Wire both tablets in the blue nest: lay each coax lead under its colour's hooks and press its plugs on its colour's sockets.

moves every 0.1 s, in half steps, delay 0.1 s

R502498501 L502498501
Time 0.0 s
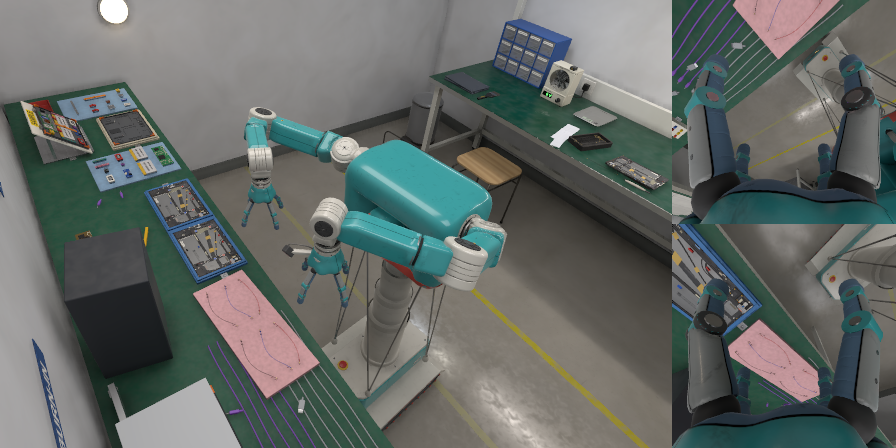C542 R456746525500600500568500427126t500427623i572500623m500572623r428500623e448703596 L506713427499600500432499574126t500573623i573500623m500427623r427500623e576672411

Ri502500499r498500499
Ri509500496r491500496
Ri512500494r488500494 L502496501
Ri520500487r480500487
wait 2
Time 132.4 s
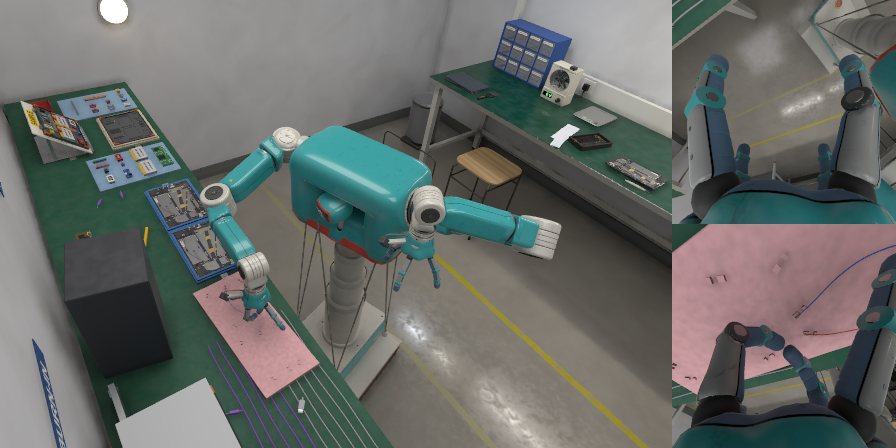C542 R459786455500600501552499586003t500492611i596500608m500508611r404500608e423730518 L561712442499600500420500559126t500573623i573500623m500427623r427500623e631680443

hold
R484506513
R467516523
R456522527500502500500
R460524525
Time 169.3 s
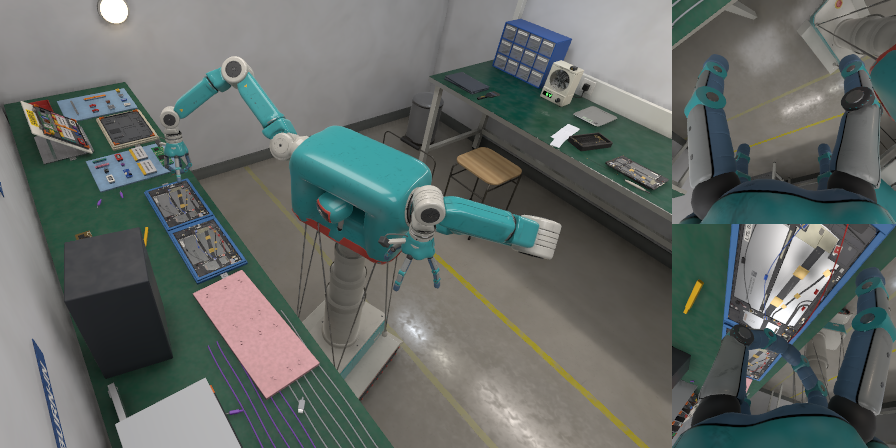C542 R369765596507597475596500528000t500496610i584500617m500505611r413500616e424675629 L561712442499600500420500559126t500573623i573500623m500427623r427500623e631680443

R529552466
R535558468502500501500
R534556470504498501500
R529554474512500504500
R525550476523500506500
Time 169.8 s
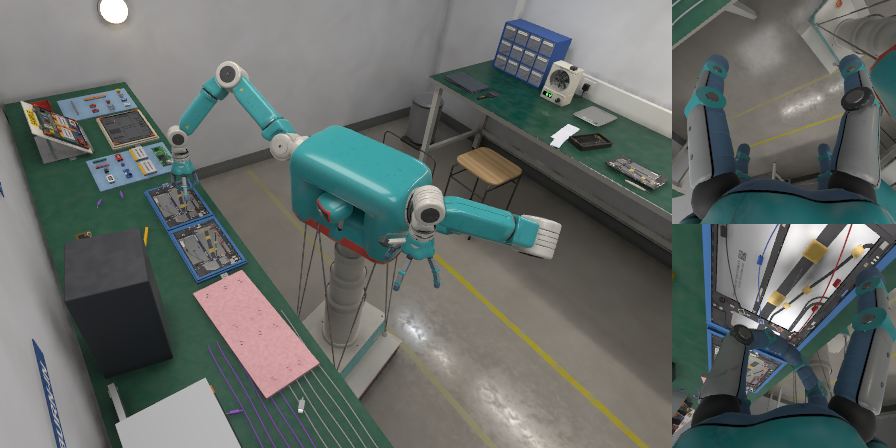C542 R376779588507597477596500528000t500496610i584500617m500505611r413500616e419679627 L561712442499600500420500559126t500573623i573500623m500427623r427500623e631680443

R519544480529500508500
R513534485529500508500
R506522492521500508500
hold
hold
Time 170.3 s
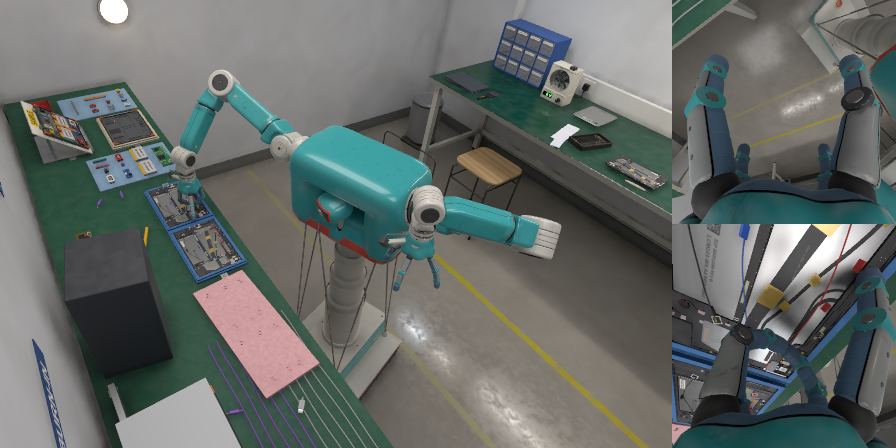C542 R380791583501600499596500528000t500496610i584500617m500505611r413500616e413685623 L561712442499600500420500559126t500573623i573500623m500427623r427500623e631680443

hold
hold
hold
hold
hold
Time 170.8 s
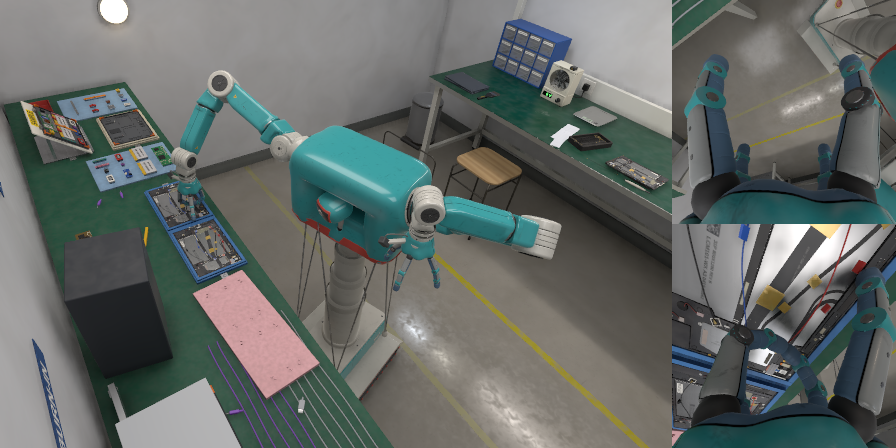C542 R380791583500600500596500528000t500496610i584500617m500505611r413500616e412686623 L561712442499600500420500559126t500573623i573500623m500427623r427500623e631680443

R502506501
R500512503
R500514503
R500510500
R500506500500500500500
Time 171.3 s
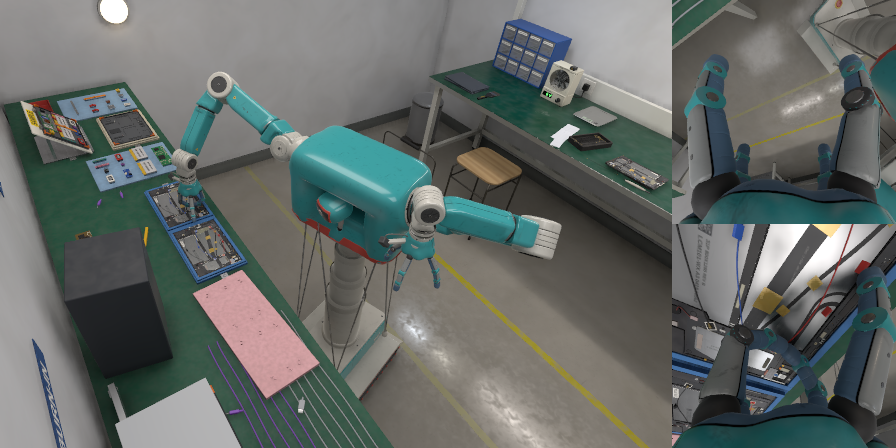C542 R380793584500600500596500528000t500496610i585500616m500505611r412500616e412687623 L561712442499600500420500559126t500573623i573500623m500427623r427500623e631680443

hold
hold
hold
hold
hold
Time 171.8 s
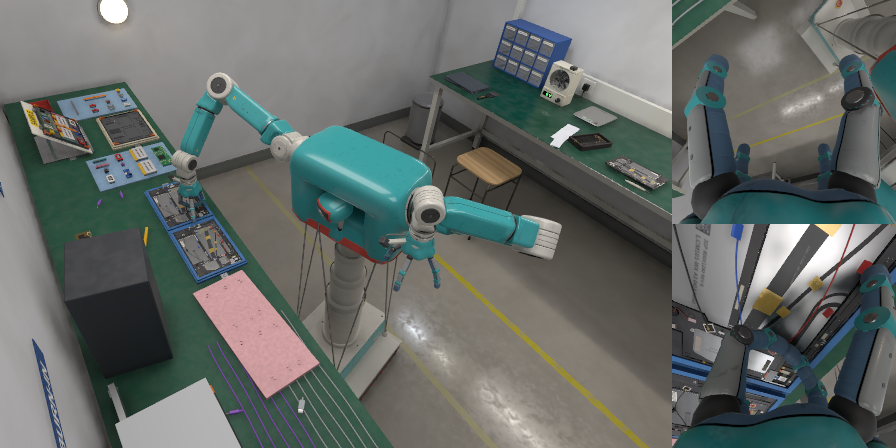C542 R380793584500600501596500528000t500496610i587500615m500505611r412500615e411688623 L561712442499600500420500559126t500573623i573500623m500427623r427500623e631680443

R501496498498500499500
R501492498
R501498498
R503506500
hold
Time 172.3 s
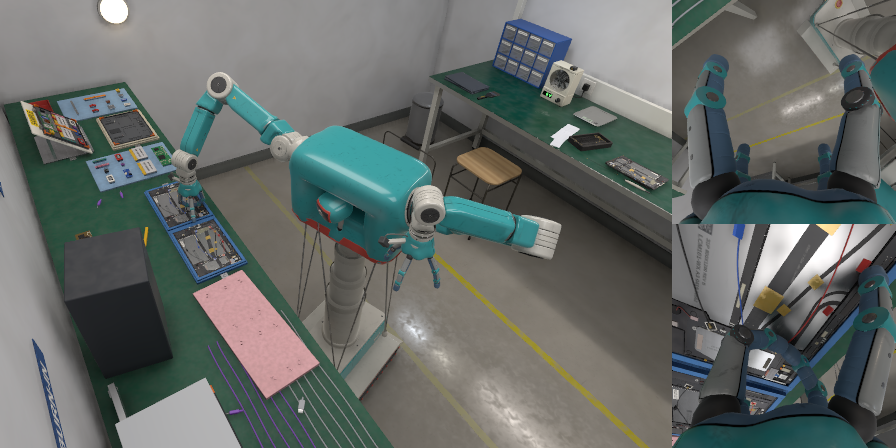C542 R380793583500600500596500528000t500496610i586500616m500505611r412500615e412687623 L561712442499600500420500559126t500573623i573500623m500427623r427500623e631680443

hold
hold
R500500500t500501500i499500501m500498499r499500499
R500498500t500501500i500500501m500499500r499500500
Rt500498500i499500500m500502500
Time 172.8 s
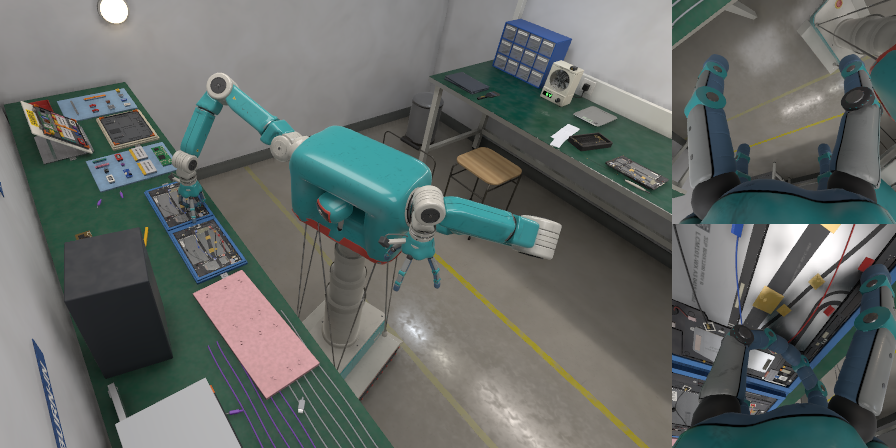C542 R380793583500600501596500528000t500496611i587500615m500505611r412500615e411688623 L561712442499600500420500559126t500573623i573500623m500427623r427500623e631680443

R500496503t500497500i500500499m500503500
R500486503t500495500i501500499m500505500
R498474503500498500500t500494500m500506500r498500499
R488466514500490500500t500495500i504500497r495500496
R475466529500476500500t500500501i508500494m500500501r493500494
